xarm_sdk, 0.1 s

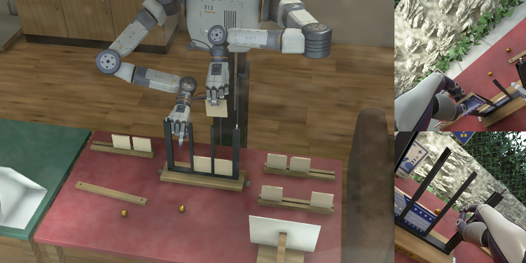R 449 -97 131, 50 0 -87, 87 0 50, 0, tips 33 78 95, 28 110 122, 5 41 64, -10 37 59, -22 37 54. L 464 43 349, 0 9 -100, -100 0 0, 3, tips 15 -39 125, 24 -57 125, 7 -57 126, -10 -43 56, -22 -41 51. Base. Camera 1880 337 1419, -74 -19 -64, -22 97 -4
right.set_servo_cartesian([448.9, -97.3, 130.6, 150.1, 0.1, 90.1])
right.set_gripper_position(0)
right.move_thumb(32.8, 78.2, 94.6)
right.move_index(28.5, 110.1, 121.7)
right.move_middle(5.0, 40.5, 63.6)
right.move_ring(-9.7, 37.2, 58.9)
right.move_little(-21.9, 37.3, 54.2)
left.set_servo_cartesian([463.8, 42.7, 348.9, -179.9, 5.0, -89.8])
left.set_gripper_position(25)
left.move_thumb(15.2, -38.8, 124.8)
left.move_index(24.1, -56.6, 125.2)
left.move_middle(6.8, -56.7, 125.6)
left.move_ring(-10.0, -43.2, 55.7)
left.move_little(-21.7, -41.3, 50.8)
base.move(0.0, 0.0, 0.0)

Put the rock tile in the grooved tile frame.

right.set_servo_cartesian([448.6, -97.4, 130.8, 150.1, 0.0, 90.2])
right.move_thumb(33.5, 77.7, 95.2)
right.move_index(28.4, 110.0, 121.7)
right.move_middle(5.1, 40.6, 63.5)
right.move_ring(-9.8, 37.3, 58.8)
right.move_little(-21.7, 37.3, 54.1)
left.set_servo_cartesian([469.9, -10.7, 371.1, -179.8, 5.3, -90.0])
left.set_gripper_position(0)
left.move_thumb(17.2, -48.8, 121.8)
left.move_index(23.2, -52.0, 123.6)
left.move_middle(6.3, -51.6, 123.5)
left.move_ring(-10.3, -42.6, 55.8)
left.move_little(-21.7, -42.3, 50.8)
